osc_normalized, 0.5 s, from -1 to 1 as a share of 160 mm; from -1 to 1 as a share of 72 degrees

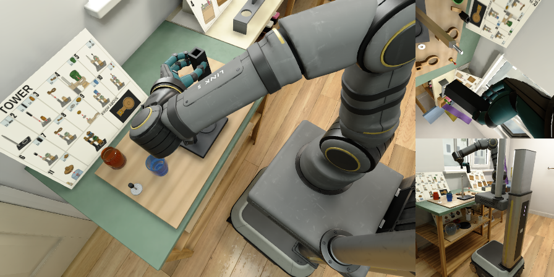R 406 77 1117, -6 -98 -21, 99 -3 -15, 21, tips 13 22 104, 17 55 105, 4 56 105. Base. Camera 137 320 1486, 33 -29 -90, -77 -64 -8

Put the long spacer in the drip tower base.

[0.059, 0.292, -0.026, 0.048, -0.074, 0.095, 0.86, 0.000, 0.000, 0.000, 0.000, 0.000, 0.000, 0.000, 0.000, 0.000, 0.000, 0.000, 0.000]
